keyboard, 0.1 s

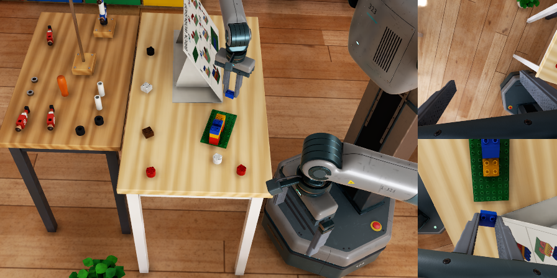R 138 1262 1204, 0 100 0, -89 0 46, 31. L 237 962 515, 0 100 0, -44 0 90, 128. Base. Camera 1365, 4 79 61, 100 -5 0

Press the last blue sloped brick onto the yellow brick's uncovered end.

R> a8 r4 s19 q2 x30
